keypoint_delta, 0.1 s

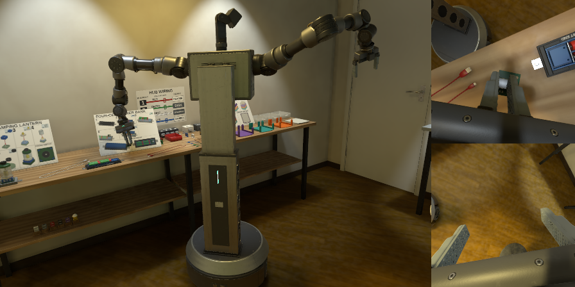R 805 112 1650, 23 90 37, 94 -30 16, 110. L -581 510 1847, 25 93 -28, -96 27 3, 14. Base. Camera 623, -1 28 96, 100 4 0

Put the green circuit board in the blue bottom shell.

R500500500 L475504486511494490486503497
